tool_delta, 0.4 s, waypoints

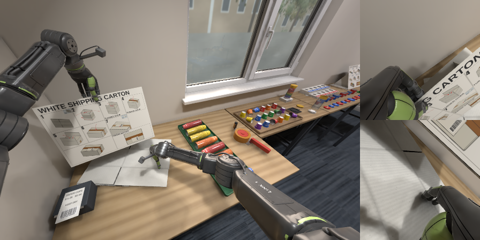R -149 650 442, -2 100 2, -52 -2 85, 96, tips 21 -16 120, 21 109 122, 5 114 120, -13 111 119, -28 108 100. L -377 259 491, 11 96 -26, 37 -28 -89, 0, tips 15 -38 123, 21 -50 125, 4 -50 125, -13 -48 122, -27 -48 109. Base. Head -5 38. Camera 669, 0 61 79, 100 0 0

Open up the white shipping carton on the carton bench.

R469508508501499493500t494499499i499503498m499501500r500498502l500498501 L500500499500500500500t501469485i498525485m500505497r501504498l499499501 B500500500 E500500
